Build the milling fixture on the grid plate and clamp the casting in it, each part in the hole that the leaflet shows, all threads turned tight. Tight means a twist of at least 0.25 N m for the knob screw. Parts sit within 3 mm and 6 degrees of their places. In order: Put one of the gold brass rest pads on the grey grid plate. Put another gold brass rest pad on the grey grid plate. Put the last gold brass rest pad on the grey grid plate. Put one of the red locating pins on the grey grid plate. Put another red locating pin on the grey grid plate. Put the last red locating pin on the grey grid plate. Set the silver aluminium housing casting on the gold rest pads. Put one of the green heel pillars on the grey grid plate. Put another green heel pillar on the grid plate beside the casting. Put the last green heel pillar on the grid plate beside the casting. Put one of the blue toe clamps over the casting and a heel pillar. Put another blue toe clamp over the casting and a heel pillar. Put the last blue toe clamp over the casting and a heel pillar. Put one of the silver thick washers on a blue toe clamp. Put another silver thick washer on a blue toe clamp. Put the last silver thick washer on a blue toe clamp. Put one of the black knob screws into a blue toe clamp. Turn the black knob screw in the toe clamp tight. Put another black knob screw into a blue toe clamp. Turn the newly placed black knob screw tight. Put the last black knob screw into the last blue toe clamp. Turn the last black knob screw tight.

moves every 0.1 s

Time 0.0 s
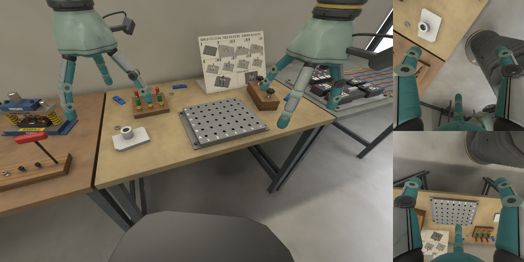C544 R551548323499600500400499508142t500418647i571541647m429541647e607516291 L452546325500600500600500493142t500582647i571459647m429459647e393512296 E505543

R500499499 L500499499
B503499496
B511498485
B522496469
B532493454
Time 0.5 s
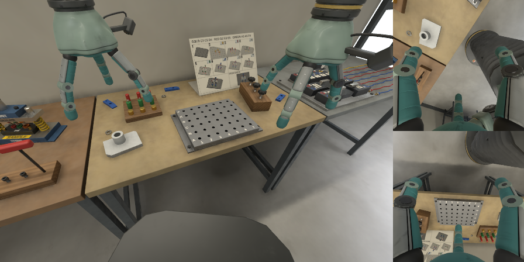C543 R551548324500600500400500508142t500418647i571541647m429541647e607516294 L452546326501600500600499493142t500582647i571459647m429459647e392512295 E505543

B540490443
B546489435
B549488430
B549488428
B547488431
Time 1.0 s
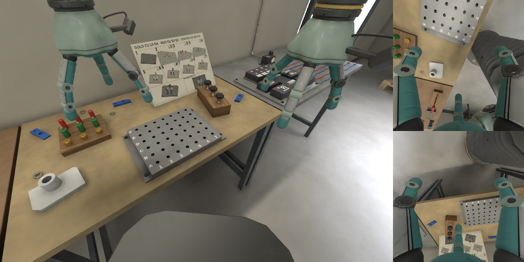C544 R551548324499600500400500508142t500418647i571541647m429541647e608516291 L452546325500600499600500493142t500582647i571459647m429459647e393512296 E505543

B543489438
B536491448
B527494460
B517497475
B507499490
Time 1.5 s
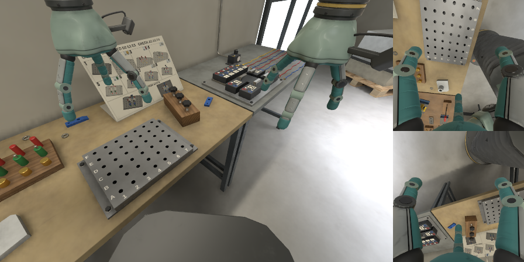C544 R551548323499600500400499508142t500418647i571541647m429541647e606515290 L452546324500600499600500493142t500582647i571459647m429459647e392511294 E505543

hold
hold
hold
hold
L502500502
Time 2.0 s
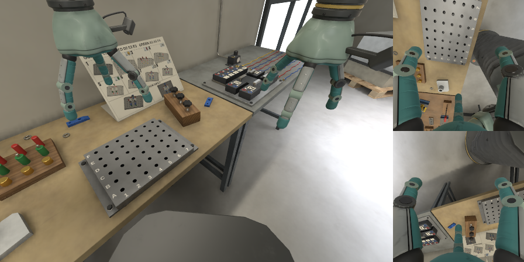C543 R551548324500600500400500508142t500418647i571541647m429541647e607516292 L452546325500600500600500493142t500582647i571459647m429459647e393512297 E505543

hold
hold
hold
hold
hold
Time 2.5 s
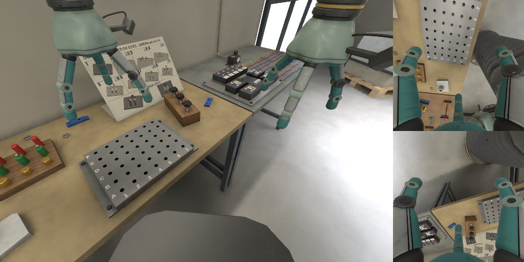C543 R551548323499600500400499508142t500418647i571541647m429541647e607516292 L452546325500600500600500493142t500582647i571459647m429459647e393512296 E505543

hold
E510500
E535500
E569501
E598501
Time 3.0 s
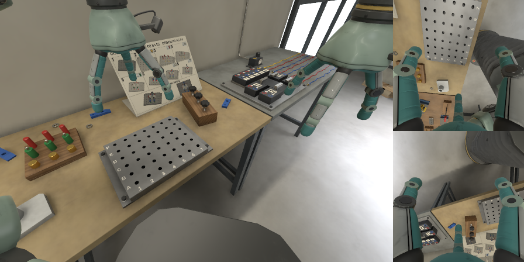C544 R566548314499600500403499524142t500418647i571541647m429541647e616516273 L469546332500600500597500477142t500582647i571459647m429459647e406512313 E514543

E612502
E606501
E581501
hold
hold
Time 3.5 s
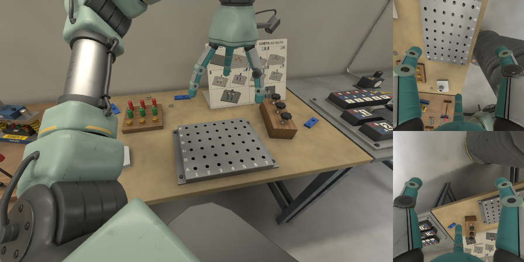C544 R596548277499600500423499564142t500418647i571541647m429541647e624516218 L517546335500600500577500436142t500582647i571459647m429459647e452511346 E540543

hold
hold
hold
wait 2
L494501503500498500500t500492500i493504500m507504500
L487503509500495500500t500488500i489506500m511506500
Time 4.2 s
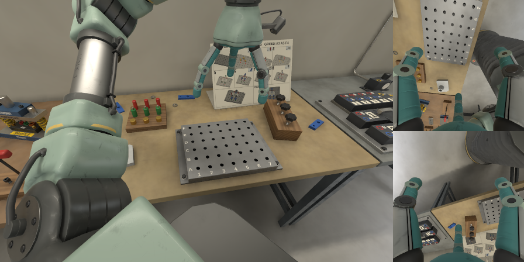C544 R597548275499600500424499565142t500418647i571541647m429541647e624516216 L517546336500600500577500436139t500578647i567461647m433461647e453512347 E541543

L478507517500491500500t500489500i490506500m510506500
L471509522500489500500t500491500i491505500m509505500
L467511526500487500500t500494500i490506500m510506500
L466511526500486500500t500495500i490506500m510506500
L467512526501485500500t500495500i491505500m509505500
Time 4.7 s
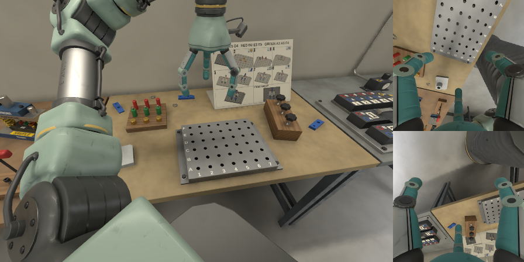C544 R597548275499600500424499565142t500418647i571541647m429541647e624516216 L504551347500600499588499453106t500564647i551470647m449470647e440517347 E541543

L468512526501486500500t500493500i490506500m510506500
L468513526501486500500t500492500i490506500m510506500
L468513526500486500500t500492500i490506500m510506500
L468514525500485501500t500492500i490506500m510506500
L468515525500486501500t500492500i490506500m510506500
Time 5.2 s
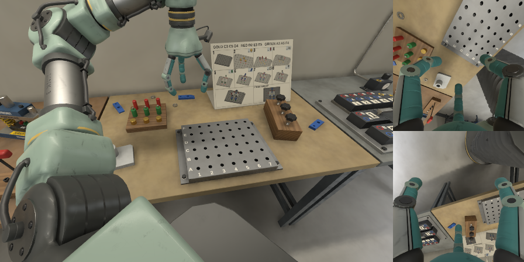C544 R597548275499600500424499565142t500418647i571541647m429541647e624516216 L489558359500600499597500475077t500553647i537479647m463479647e426524345 E541543

L469516525501486501500t500491500i489506500m511506500
L469517525501486500500t500489500i489506500m511506500
L469518524501485500500t500488500i489506500m511506500
L470519524500486500500t500488500i494504500m505503500
L471521523500486500500t500487500i495503500m505503500
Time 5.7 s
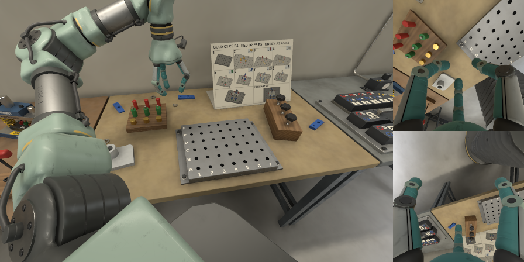C544 R597548275500600500424500565142t500418647i571541647m429541647e624516216 L475567371500600499600500497045t500536647i524486647m476486647e416532342 E541543

L472523522500486500500t500487500i496502500m504502500
L473525521501486501500t500497499i494503498m506503498
L474527520501486501500t500490496i484509493m516509493
L476530519501486500500t500496499i497502499m503502499
L479532517500486500500t500489497i491505496m509506496
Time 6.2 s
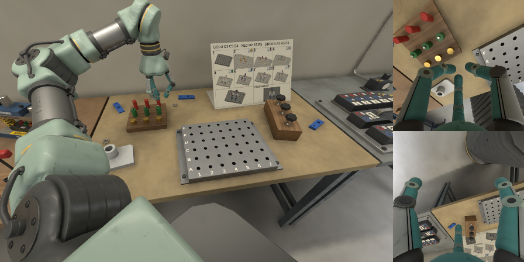C544 R597548275500600500424500565142t500418647i571541647m429541647e624516216 L462581381500600500598500520020t500523645i513492644m487492644e409541340 E541543

L483535513500487500500t500502502i508496503m492496503
L487536509500488500500t500502502
L492531505501492500500
L496522502501496500500
L499511500
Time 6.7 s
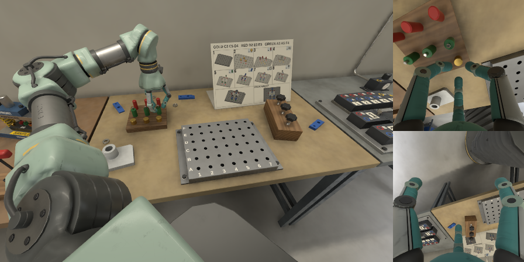C544 R597548275500600500424500565142t500418647i571541647m429541647e624516216 L458595385500600500594500534030t500524647i520489646m480489646e406548339 E541543

hold
hold
hold
hold
L500499498
hold
hold
L500498499
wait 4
L500497497
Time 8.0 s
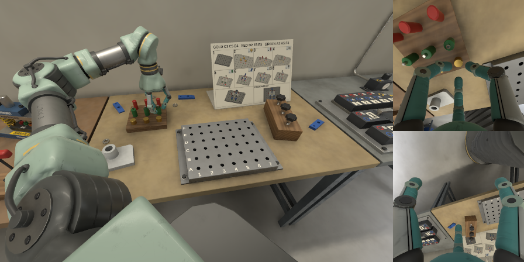C544 R597548275500600500424500565142t500418647i571541647m429541647e624516216 L457596385500600500594500534031t500524647i520489646m480489646e406548339 E541543

L500496497
hold
hold
hold
L499505496
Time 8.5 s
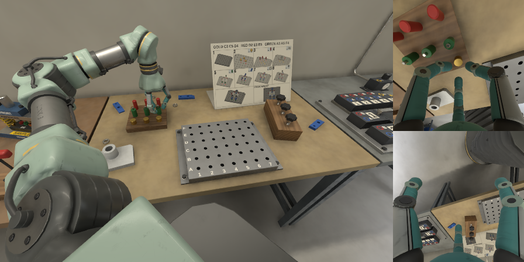C544 R597548275500600500424500565142t500418647i571541647m429541647e624516216 L457596385500600500594500533031t500524647i520489646m480489646e405548339 E541543

L499512494
L499522494
L500527496
L500525497
L500518498t500495500i497501501m503501501
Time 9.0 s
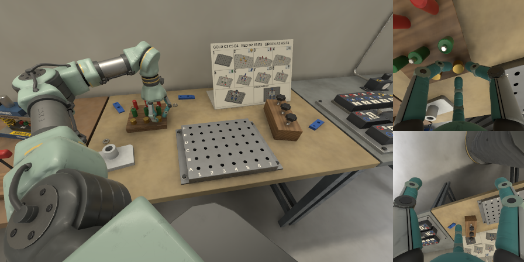C544 R597548275500600500424500565142t500418647i571541647m429541647e624516216 L457607383500600500594500533031t500524647i520489646m480488646e404551338 E541543

L500509498t500494500i496502501m504502501
L500504499i496502500m504502500
Lt500497499i497502499m503502499
Lt500495497i493504496m507504496
Lt500494497i492505496
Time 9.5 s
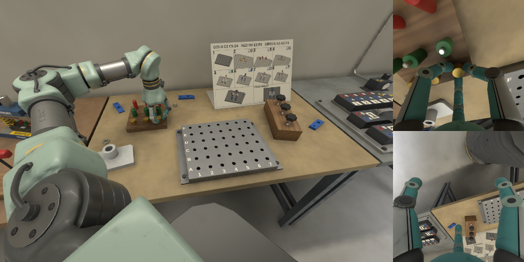C544 R597548275500600500424500565142t500418647i571541647m429541647e624516216 L457609383500600500594500534020t500518646i517490646m485491645e404552337 E541543

hold
Lt500492497i490506495m508504496
L500496498t500491496i488507494m509505495
L500492498t500491496
L500486498m509505496
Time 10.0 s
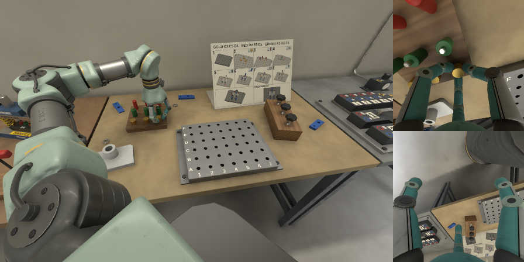C544 R597548275500600500424500565142t500418647i571541647m429541647e624516216 L457608383500600500594500534019t500517646i516490646m486492645e404552337 E541543

L501477498
L505468497
L516461492
L529460487t500491496i488508494m510506495
L543467482t500490496i487509493m511506494
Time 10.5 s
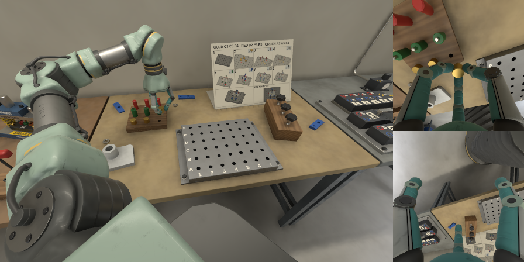C544 R597548275500600500424500565142t500418647i571541647m429541647e624516216 L464593381500600500594500534019t500517646i516490646m486492645e407548339 E541543

L551478479t500489495i485510492m513507493e531481518
L555489477i486510492e535484519
L556496477m512506494e536486518
L556501476i487509493m511506494
L556504476
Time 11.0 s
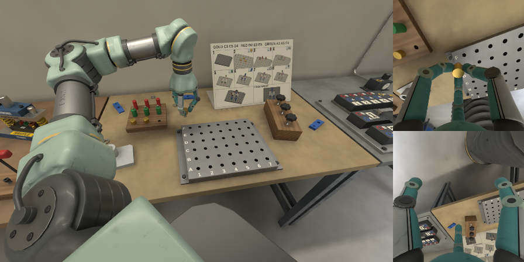C544 R597548275500600500424500565142t500418647i571541647m429541647e624516216 L490590371500600500594500533018t500517646i516491646m486492645e422541348 E541543

L555506476
L555507477t500490496m510506495
L555508477
L555510477
L550515479i488508494m510505495
